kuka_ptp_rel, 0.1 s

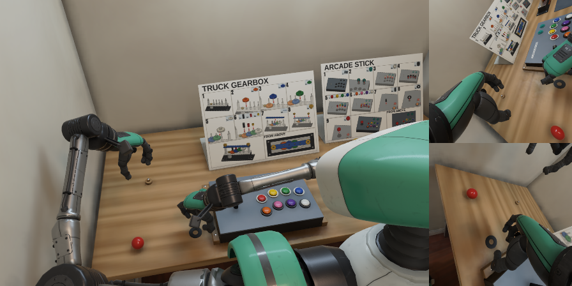R joints 89 -11 -94 82 -130 67 -119, 401 272 43, 0 -1 -100, 76 65 -1, 30, tips 16 16 107, 16 78 108, 6 44 74, -10 40 66, -21 39 60. L joints 56 76 -27 90 101 -81 -33, 502 414 197, 0 0 -100, -74 67 0, 53, tips 15 -13 124, 24 -80 125, 7 -81 126, -10 -41 66, -21 -39 59. Torso joints 238. Base. Camera -159 308 789, 77 -13 -63, -18 -98 -2

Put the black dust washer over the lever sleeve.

R: PTP_REL {A1 -1.43, A2 -0.22, A3 0.24, A4 -0.63, A5 -1.23, A6 0.01, A7 -0.48}
R: GRIP(30.1)
L: PTP_REL {A1 -0.12, A2 0.13, A3 -0.03, A4 0.06, A5 -0.07, A6 0.06, A7 0.22}
L: GRIP(53.1)
